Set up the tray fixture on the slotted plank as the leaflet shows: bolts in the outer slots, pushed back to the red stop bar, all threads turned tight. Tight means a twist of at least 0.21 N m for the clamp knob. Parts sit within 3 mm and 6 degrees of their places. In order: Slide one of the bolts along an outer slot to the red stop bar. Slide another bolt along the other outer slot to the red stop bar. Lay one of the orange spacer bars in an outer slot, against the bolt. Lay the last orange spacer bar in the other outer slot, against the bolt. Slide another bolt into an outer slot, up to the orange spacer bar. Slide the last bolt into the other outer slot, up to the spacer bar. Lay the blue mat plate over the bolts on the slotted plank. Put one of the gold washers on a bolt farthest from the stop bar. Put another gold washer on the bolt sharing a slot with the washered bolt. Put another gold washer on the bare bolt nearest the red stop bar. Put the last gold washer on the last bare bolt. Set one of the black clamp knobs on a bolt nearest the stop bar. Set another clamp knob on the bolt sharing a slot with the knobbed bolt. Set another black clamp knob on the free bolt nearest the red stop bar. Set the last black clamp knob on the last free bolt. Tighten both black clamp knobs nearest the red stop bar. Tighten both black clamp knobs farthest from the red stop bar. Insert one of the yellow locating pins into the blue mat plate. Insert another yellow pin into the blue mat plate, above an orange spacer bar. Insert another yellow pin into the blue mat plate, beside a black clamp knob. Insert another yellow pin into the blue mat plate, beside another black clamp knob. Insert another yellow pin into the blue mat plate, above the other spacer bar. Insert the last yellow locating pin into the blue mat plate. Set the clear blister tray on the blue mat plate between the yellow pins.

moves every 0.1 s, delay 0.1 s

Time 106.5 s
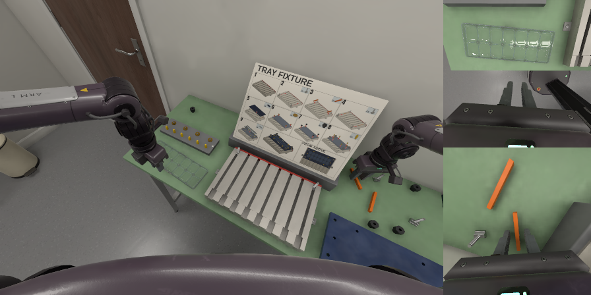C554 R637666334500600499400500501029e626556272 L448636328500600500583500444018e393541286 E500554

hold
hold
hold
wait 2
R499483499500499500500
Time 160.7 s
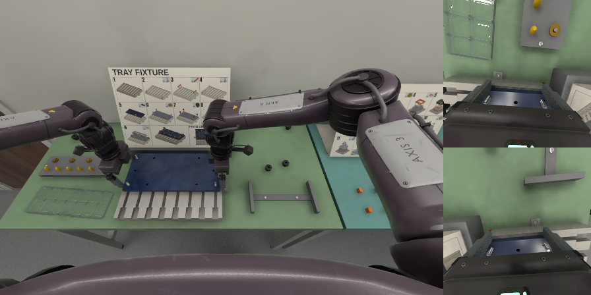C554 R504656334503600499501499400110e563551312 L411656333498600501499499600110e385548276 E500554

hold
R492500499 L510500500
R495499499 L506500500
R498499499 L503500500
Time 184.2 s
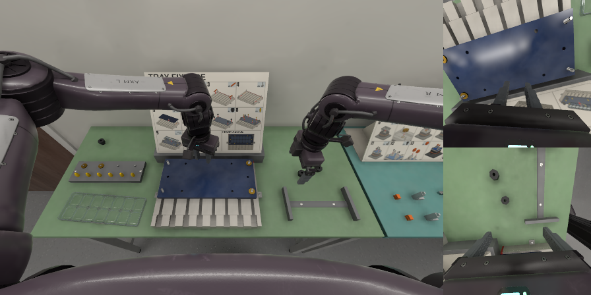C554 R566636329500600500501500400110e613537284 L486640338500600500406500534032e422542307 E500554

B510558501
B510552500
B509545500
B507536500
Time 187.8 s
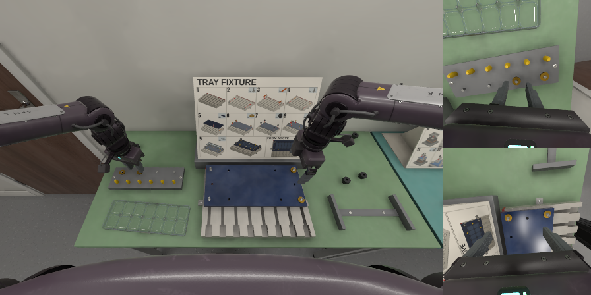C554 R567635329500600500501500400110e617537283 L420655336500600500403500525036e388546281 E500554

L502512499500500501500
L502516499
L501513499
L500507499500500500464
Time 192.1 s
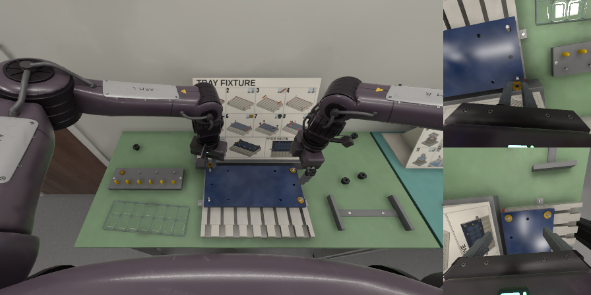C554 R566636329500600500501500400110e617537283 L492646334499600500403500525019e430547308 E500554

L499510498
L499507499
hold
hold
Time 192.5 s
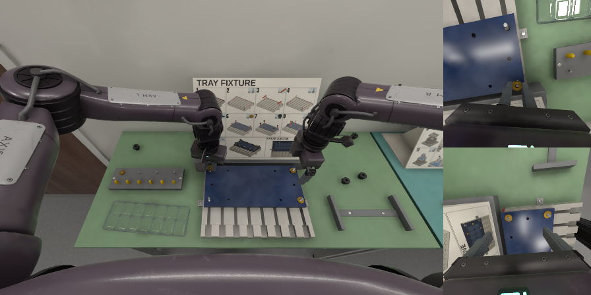C554 R566636329500600500501500400110e617537283 L492649334499600500403500525019e430549308 E500554

hold
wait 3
L498499499
hold
hold
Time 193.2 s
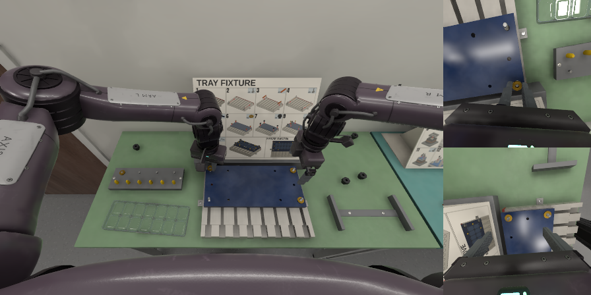C554 R566636329500600500501500400110e617537283 L492649334500600500403500525019e430549308 E500554

hold
L499503499
L499507499
L499509499
L499508499500500500513
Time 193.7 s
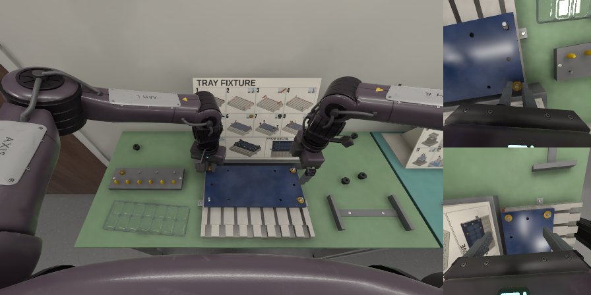C554 R566636329500600500501500400110e617537283 L492651334499600499403500525019e431550308 E500554

hold
L499501499
hold
hold
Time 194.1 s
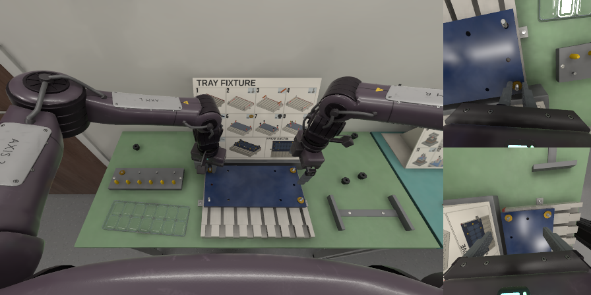C554 R566636329500600500501500400110e617537283 L492653334499600499403500525028e431551308 E500554

hold
L499497499
L498484499500502499500
L495472499500505499503e493482498
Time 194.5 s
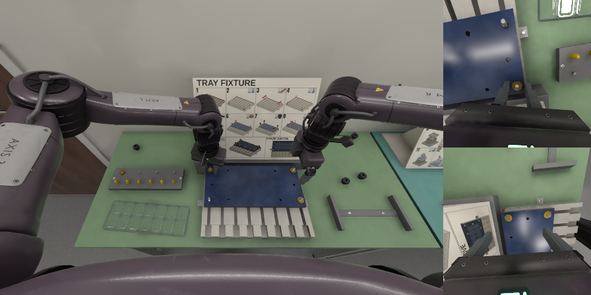C554 R566636329500600500501500400110e617537283 L492652334499600499403500525032e430550308 E500554

L481470499500507500500
L464475499500507500500
L451485500500506500500
L444496501500506500500e462493483
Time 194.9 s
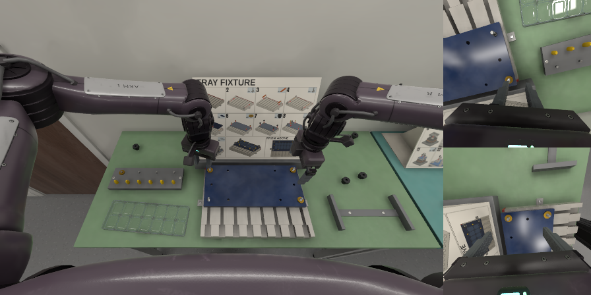C554 R566635329500600500501500400110e616537283 L481640335500600500406500535035e417542303 E500554

L442500500500506500500e463492480
L442499500500506500500
L443499500500506500500
L442500500500506500500
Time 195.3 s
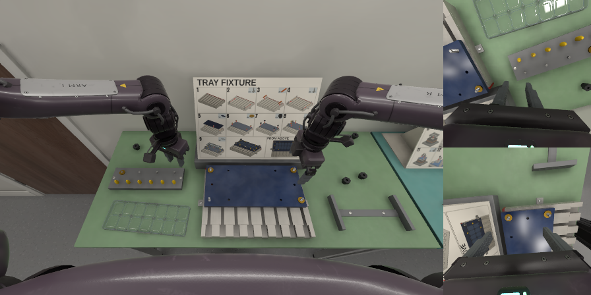C554 R567635329500600500501500400110e617537283 L456640335500600500410500543035e400539292 E500554

L442500501500506500500
L442499501500505501500e478498477
L442499500500505501500e481498478
L443500501500506500500e483501479
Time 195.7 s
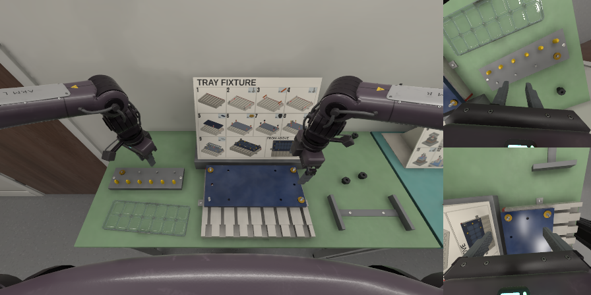C554 R567635329500600500501500400110e617537283 L430640336500600500414500551035e388539280 E500554

L445504500500506500500
L450509500500507501500
L463518500500509501500e496512496
L478526500500510500500e498517500
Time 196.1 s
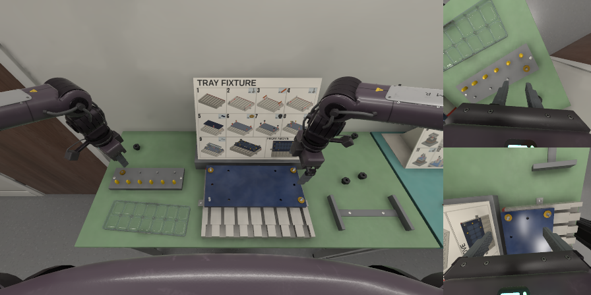C554 R567636329500600500501500400110e617537284 L407643336500600499420500560035e383543273 E500554

L491528499500509500500e501516505
L498524499501507501500e504513507
L501514499501504501500
hold
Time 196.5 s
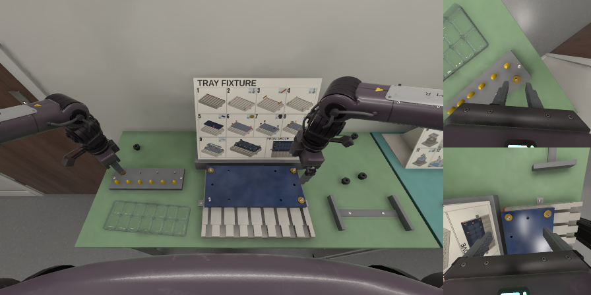C554 R567636329500600500501500400110e617537283 L403655336500600499428500569035e384548274 E500554

hold
L500498499500500500500
L500499499
L501501499
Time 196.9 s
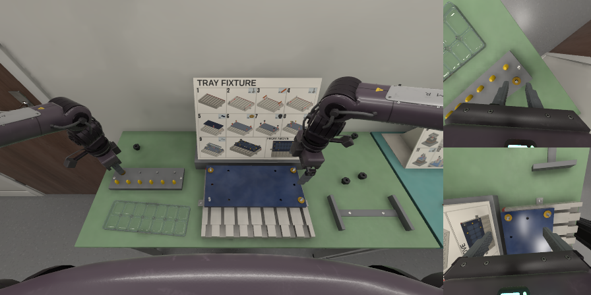C554 R567636329500600500501500400110e617537284 L403655336500600500428500570035e384548275 E500554

L501509499
L502516499
L501515499
L501510499500500500465
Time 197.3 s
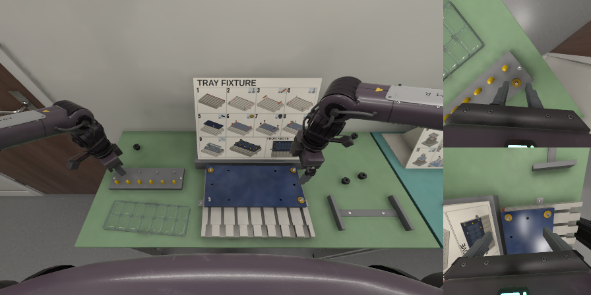C554 R567636329500600500501500400110e617537284 L403660336500600499428500570035e385550276 E500554

L501505498
hold
hold
hold
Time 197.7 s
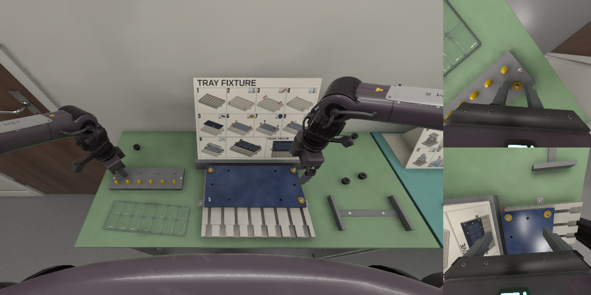C554 R567636329500600500501500400110e617537283 L403663336500600499428500570031e385551277 E500554

hold
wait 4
L501499499
L502499499
hold
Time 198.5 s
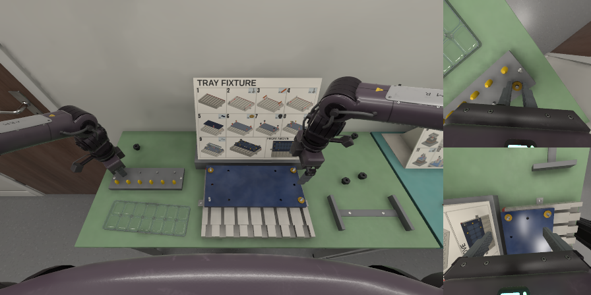C554 R567636329500600500501500400110e617537284 L403662336500600499428500570020e385551277 E500554

hold
L501482499
L502465499
L508459496
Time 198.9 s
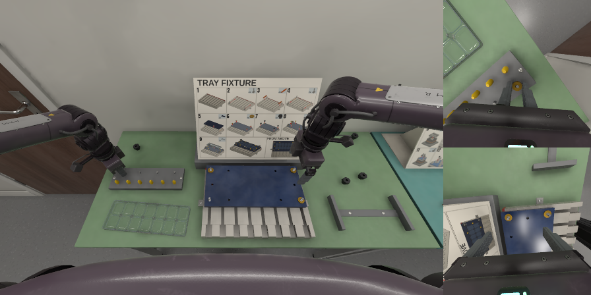C554 R567636329500600500501500400110e617537283 L404655336500600500428500570020e384548274 E500554

L517462492e496486493
L534472488e501489501
L550484483e505493508
L558493480e510497516
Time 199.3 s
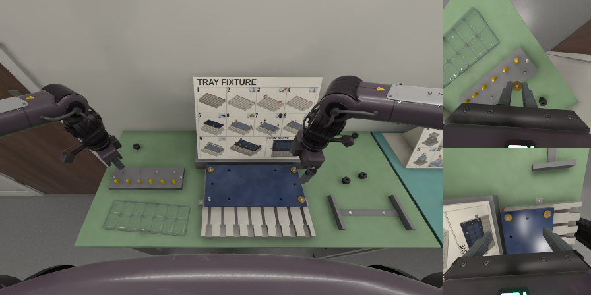C554 R567635329500600500501500400110e617537284 L415643332500600500428500570020e383543273 E500554

L559498479e513500520
L560499479e517500524
L560499479e521501527
L560499479e526501530
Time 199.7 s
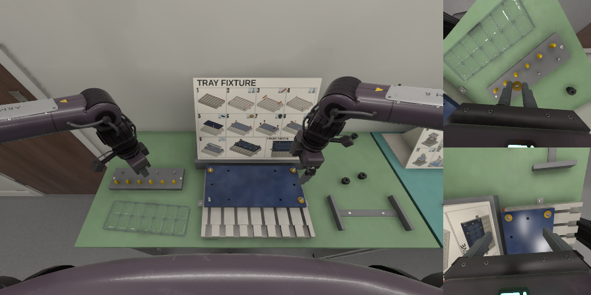C554 R567636329500600500501500400110e617537283 L441642324499600500428500570020e390543283 E500554

L560499478e531501532
L560499479e538504533
L559499479e543503532
L559499479
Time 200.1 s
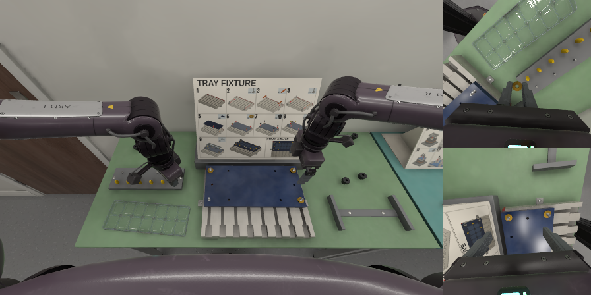C554 R567636329500600500501500400110e617537284 L468642315499600499428500570020e406544297 E500554

L558498480e550500526
L547499483e546494519
L534499487e535495512
L517499492
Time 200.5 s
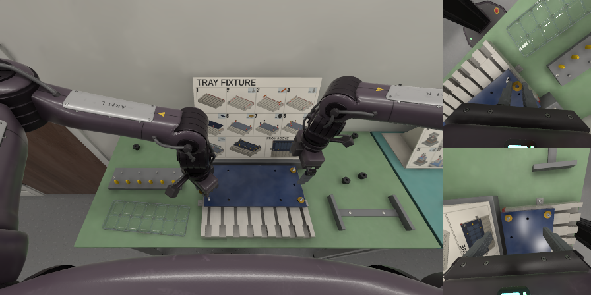C554 R566635329500600500501500400110e616536283 L490641307499600499428500570020e425543306 E500554

hold
hold
L498500500
L499501499
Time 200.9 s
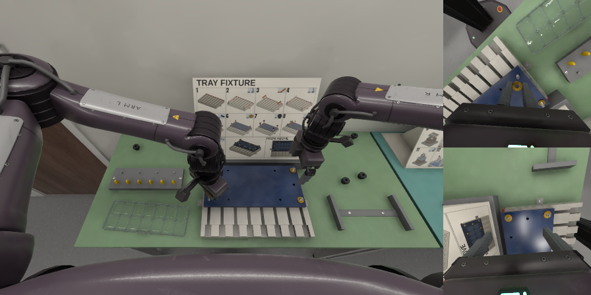C554 R566636329500600500501500400110e617537284 L493642306500600499428500570020e426543307 E500554

L497505497
L494510496
L495513497
L497513498
